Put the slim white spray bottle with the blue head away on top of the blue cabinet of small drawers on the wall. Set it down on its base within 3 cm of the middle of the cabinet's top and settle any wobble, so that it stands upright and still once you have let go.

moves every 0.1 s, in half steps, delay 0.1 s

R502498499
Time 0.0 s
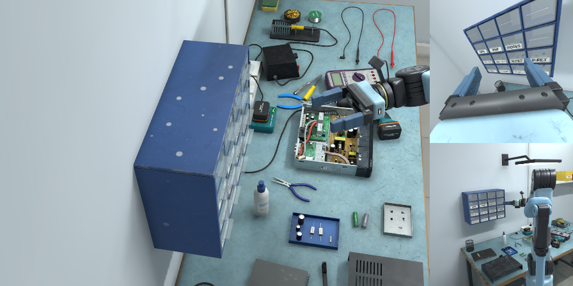C548 R549725469405507471472515595094e673670414

R501510502499502498500
R497528503501504496500
R493552506502506493500
R492570509503508489500
R491586511504512484500
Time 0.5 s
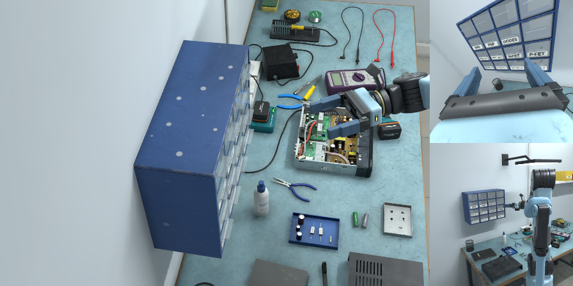C548 R548733470404511474476515596094e672670415

R489596512503516480500
R489604512503520476500
R489606512505522474500
R489606513506522471500
R490606515506522471500
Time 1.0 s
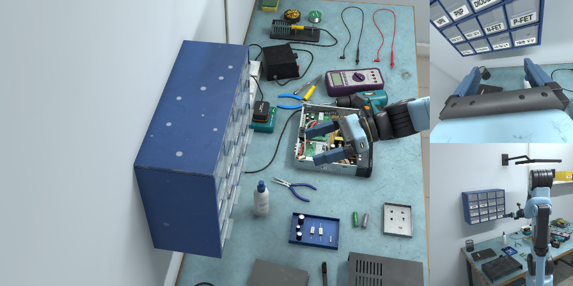C548 R545760473405531491495514599094e665671420

R488604516506522471500
R487604514504524472500
R487604514504522472500
R488604516504522472500
R486602517505520474500
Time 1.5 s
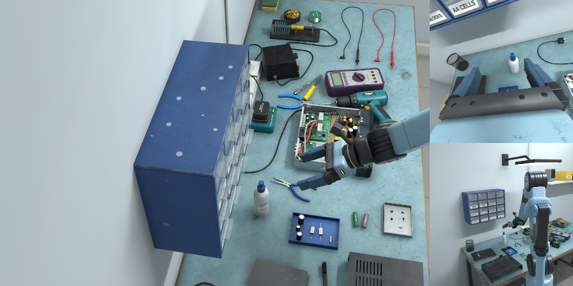C548 R541788477416554511518508598094e653673428

R484600515504518478500
R482592516503516482500
R481578514504512484500
R481558512504508491500
R480540510e442524502
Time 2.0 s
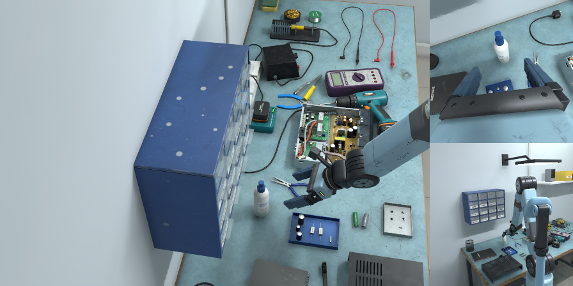C548 R536813481429567523532501595094e631680434

R485522506e462516498
R493506504500500500500e483508499
Re496502499
R502496499
hold
hold
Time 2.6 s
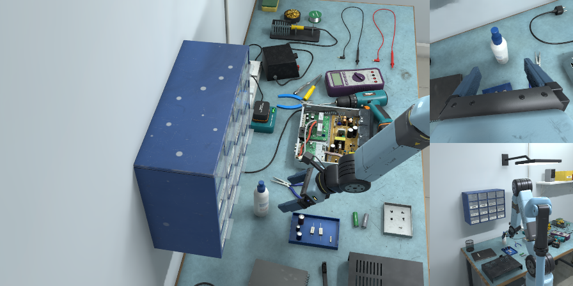C548 R534817482430567524533500594094e622683434

hold
R500494500
R502494499
R502494499
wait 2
R498500501500500500474
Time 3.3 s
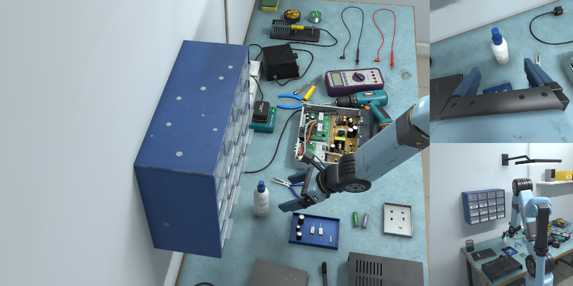C548 R534817482430567524533500594094e623683434

R485510504
R470522511
R454536515e437534506
R447544519e424542503
R447542519
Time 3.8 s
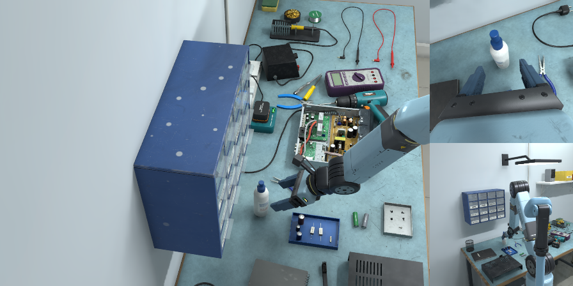C548 R526823485430567524533500595071e615687435

R453534518
R464526512
R474520510500500500460e467524501
R485512506500500500460e476516497
R488504503500500500460
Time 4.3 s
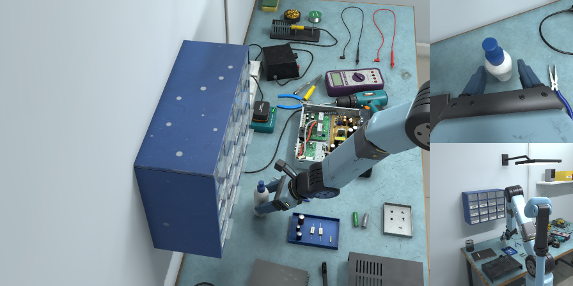C548 R516832489430567524533500595068e601696437

R496500501500500500460
R500498500500500500460
R502498499500500500460
R502498499500500500490
R502498499500500500490
R502498499500500500490
hold
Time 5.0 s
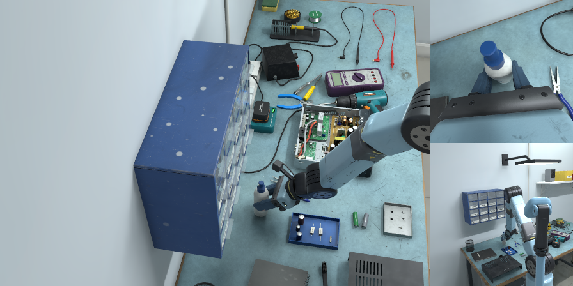C548 R515832489430567524533500594043e600697437

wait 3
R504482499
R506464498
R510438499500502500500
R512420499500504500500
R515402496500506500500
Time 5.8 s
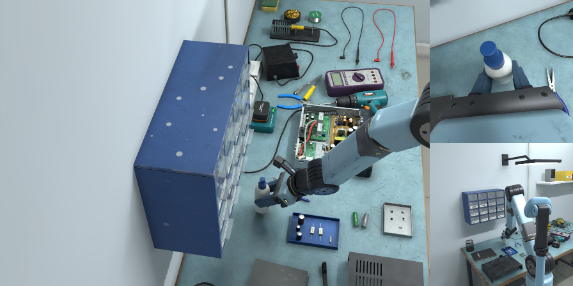C548 R516824489431568525534500594043e609691435

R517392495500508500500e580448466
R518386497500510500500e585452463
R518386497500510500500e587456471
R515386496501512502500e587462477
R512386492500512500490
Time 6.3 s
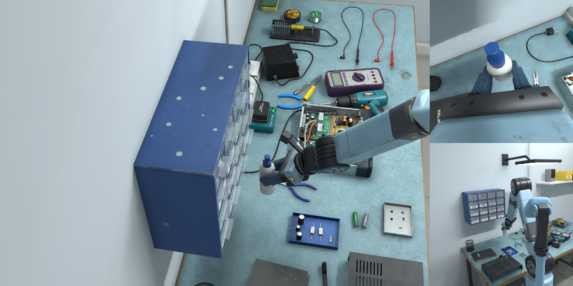C548 R520799488432568529540500592036e627680428

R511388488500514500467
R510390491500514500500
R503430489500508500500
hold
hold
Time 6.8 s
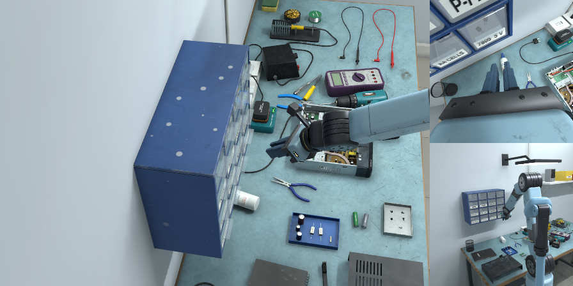C548 R523772486436567537550500587010e646674424

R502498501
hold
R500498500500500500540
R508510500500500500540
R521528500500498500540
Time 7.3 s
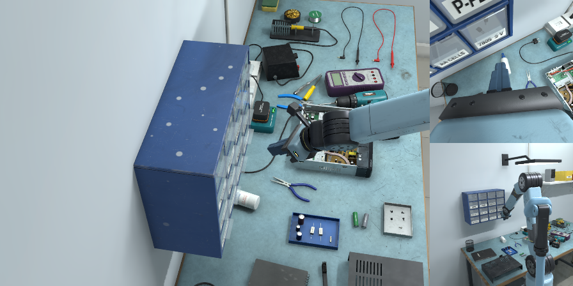C548 R523773485436567537550500587000e646674424

R533548499499496498540
R541568498499496498540
R542586500499494498540
R540602501497492497540
R524608510497492497540
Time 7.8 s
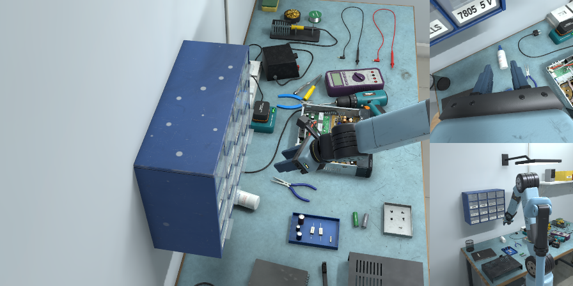C548 R532790485436569534546500589049e637676421

R503608512499494496540
R473602514499494498500e390548522
R445586520499496498500
R430566524
R426546517
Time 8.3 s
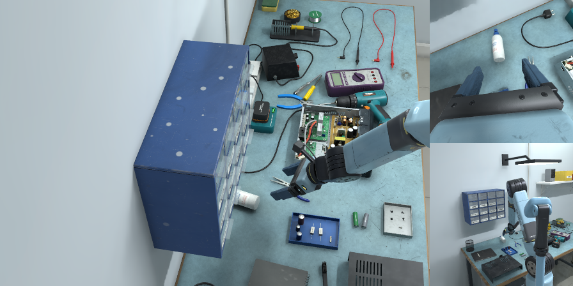C548 R528815489436570530542500591089e615685425

R438526516
R451514512
R471504506
hold
hold
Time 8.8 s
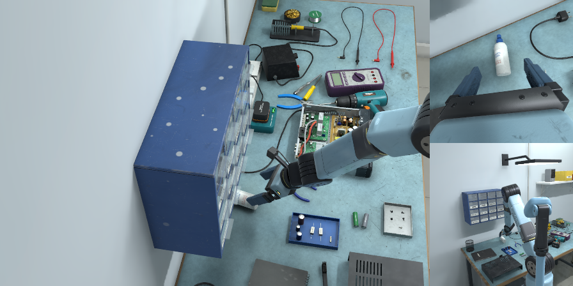C548 R513823493436571530542500591093e602694428

hold
R490512507500500500475
R475528514
R462544519
R459550518499500498500
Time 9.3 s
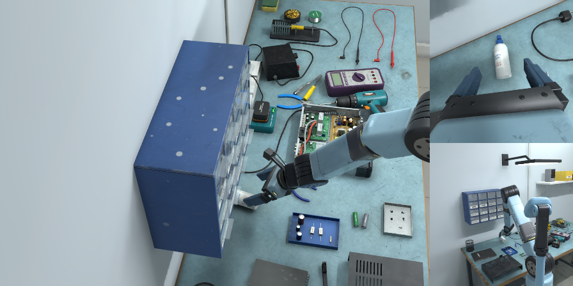C548 R509827494436571530542500591084e595699430

R459550518
R467542516
R475532514
R482524509500500500460
R489514505500500500460
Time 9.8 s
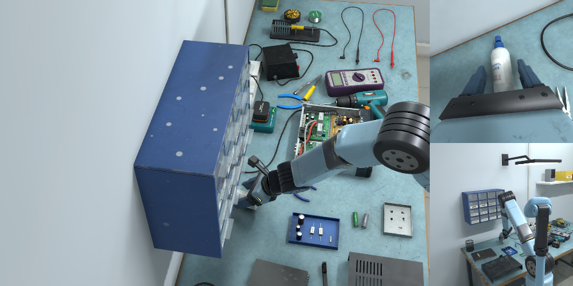C548 R500839499437572529542500591068e585709434

R495508504500500500460
R499502502501500502460
R500498500501500502460
R502496499500500500460
R500496500500500500490
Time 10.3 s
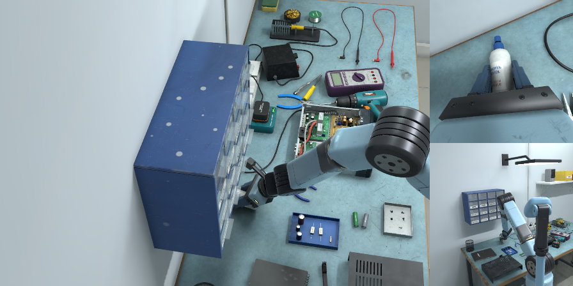C548 R498841499436571529542500591044e584711434

R500496500500500500490
R500496500500500500490
R502496499
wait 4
R500488500
R501482498500494500500
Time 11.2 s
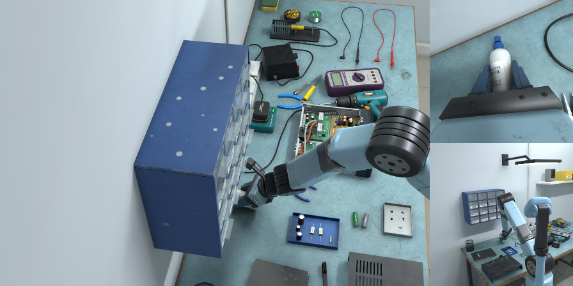C548 R498841499437572529542500591044e584711434

R507476494500482500500
R511474488500470500500e549472567
R518476482498458501500e560474585
R526482474498446501500e559482587
R531490470498438501500e551492581
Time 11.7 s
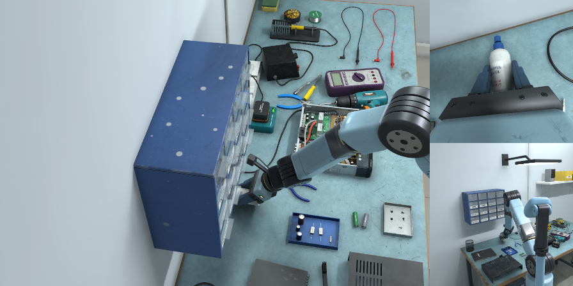C548 R500837497432572517523500597044e593706445

R532494468500434500500
R532498468500430500500
R536498467498426501500
R539498468498424501500
R541498467500424500500
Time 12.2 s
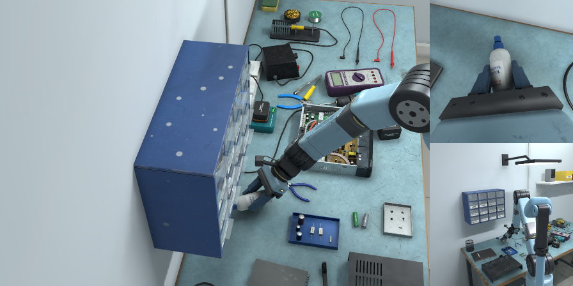C548 R508836489434571475464499593044e600706461

R541498469500426500500
R542498473498428499500
R543500475498432499500
R541504476500438500500
R534508480500448500500
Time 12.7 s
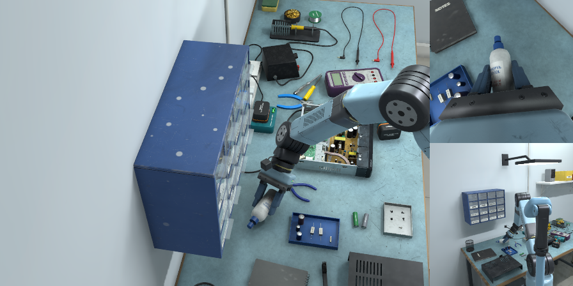C548 R519836481463571440415500552044e597712467

R527514484500456500500
R518518491499466498500
R511514495500478500500
R506510498500488500500
R504504499500496500518
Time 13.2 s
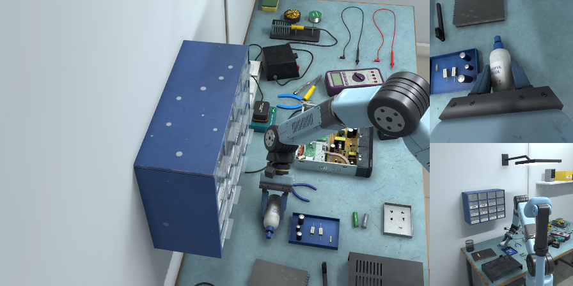C548 R525840478486572431402500519044e592718469

hold
hold
R500498500
R500498500502500499500
R500498500512500499500
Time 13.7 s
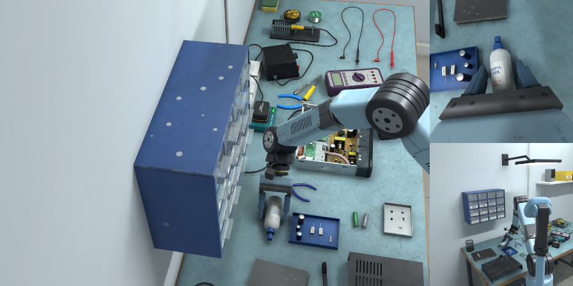C548 R525841478488572431402500517062e592719469

R502498501526500495500
R502498501538500493500
R501498504545500491500
R501500504551500489500
R501502504555500490500
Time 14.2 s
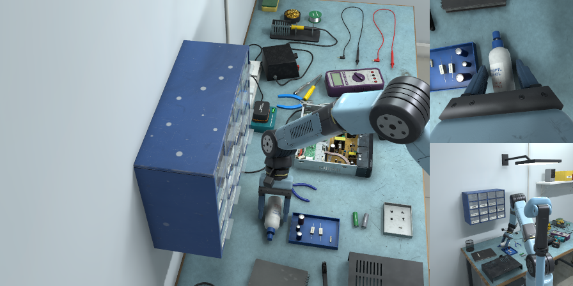C548 R525842479491587451402500517062e591712457

R502502506557500490500
R502502508557500490500
R502502506554500491500
R502500506549500490460
R502502506543500492460
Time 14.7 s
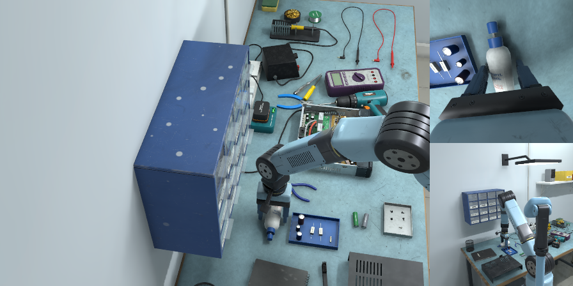C548 R525843481500600502402500517062e585707425

R501502504538500493460
R502498501522500496460
R502498499508500498460
R503498503502502499460
R500498500502500499490
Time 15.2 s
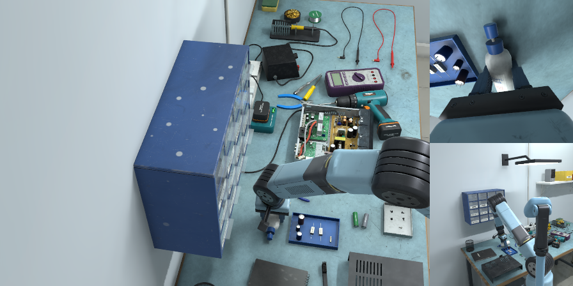C548 R525844481504597522402500517042e582710412

R500498500502500499490
R500498500500500500490
hold
hold
hold
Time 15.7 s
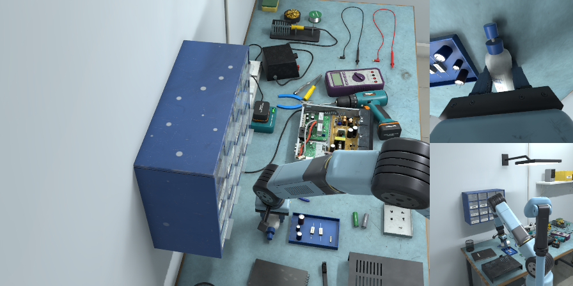C548 R525844481504597523402500517042e582710412

R506482498
R509464495
R514440490
R515422485499502502500
R513402480494506508500
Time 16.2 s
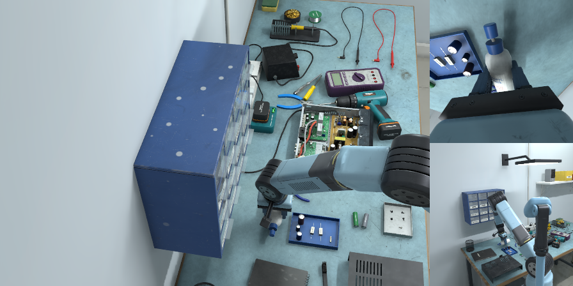C548 R527835480504597523402500518042e586706411

R512394476489512513500
R508388471487514518500
R504386472485516521500
R500386473481518522500
R497386474480520525500
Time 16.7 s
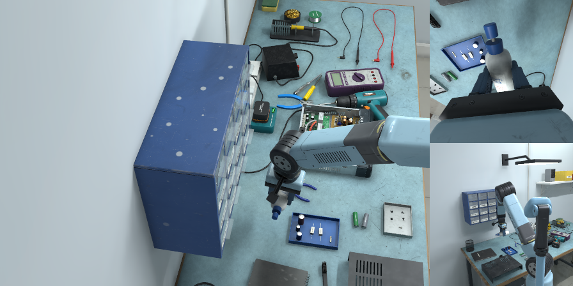C548 R529805472489599510406487532042e611687411

R495386474479522527500
R493384475477522529500
R489384476477524529500
R488382474475524530500
R486384475476524532500
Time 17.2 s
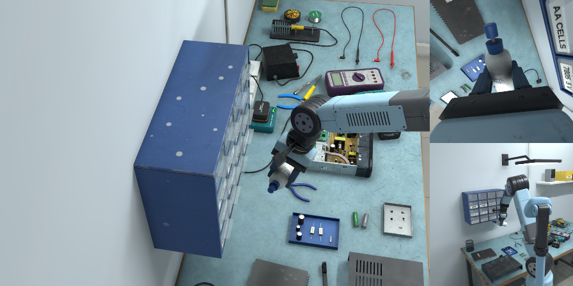C548 R526775465465593495421473555042e634676414

R485382477475526534500
R485382475475526534500
R485380477475526534500
R486380479475526534500
R486380479474526533500
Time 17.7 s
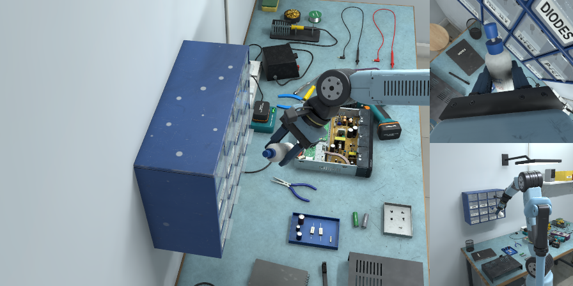C548 R523747460439578488443468576042e651672416

R484380482474526533500
R484378482475526534500
R485378484476526534500
R485378485478524531500
R484380488477522529500
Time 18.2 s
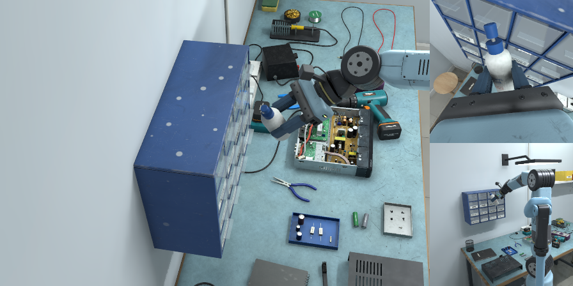C548 R518716455416554490473475593042e667670417

R485380490477522529500
R478380490479522529500
R471382492483520526500
R451394497484518523500
R435410504484518523500
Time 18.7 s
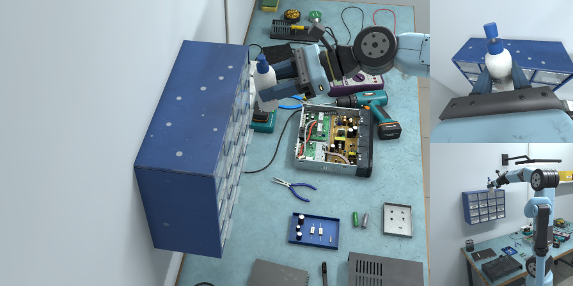C548 R512685453405531499496490599042e673670417

R412442511487514518500
R401472516490512515500
R401498518
R415510516e405516488
R432514516501500502500
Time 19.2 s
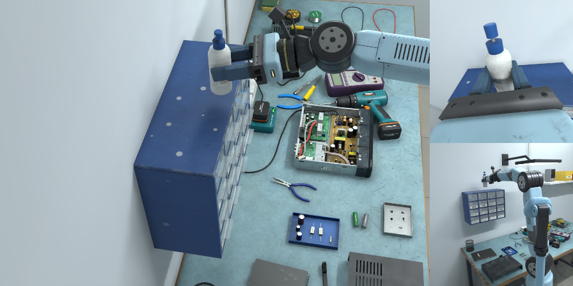C548 R486676457402519506507499600042e647673414

R442514508
R462508511
R474506505
hold
hold
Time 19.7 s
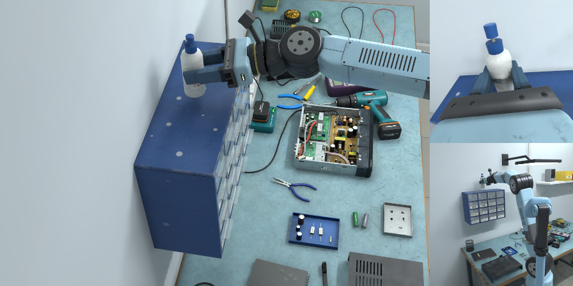C548 R476680459402519506506499600042e637676414

R502496499
hold
hold
R502506501
R502518501498500501500
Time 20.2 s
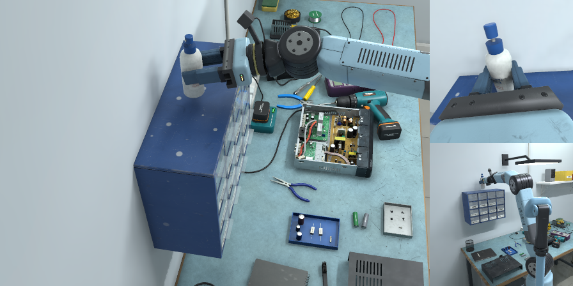C548 R476680459402519506506499600042e636676414

R501522504
R502518501
R502512501
R502506499
R502504499
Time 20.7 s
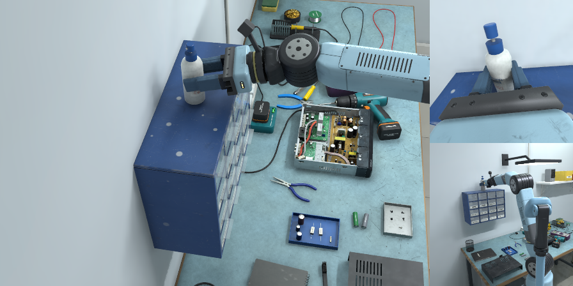C548 R476685460402519506506500600042e637676415

R501502498
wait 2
R502500499500500500522
R504496499500500500540
R514492498499500498540
R529486498498500501540
